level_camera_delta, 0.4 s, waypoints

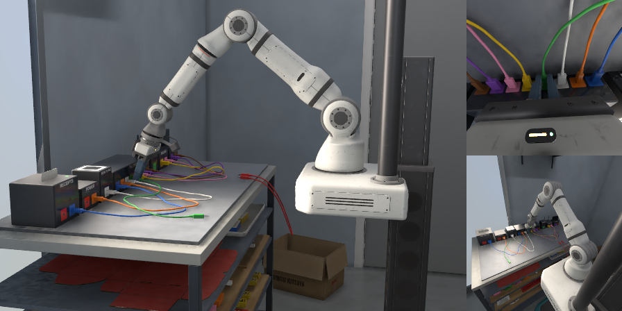R -309 390 1850, -35 93 8, -22 0 -98, 11. Base. Camera 434, 0 17 99, 100 0 0

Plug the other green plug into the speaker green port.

R501493500500500500514 B500500500
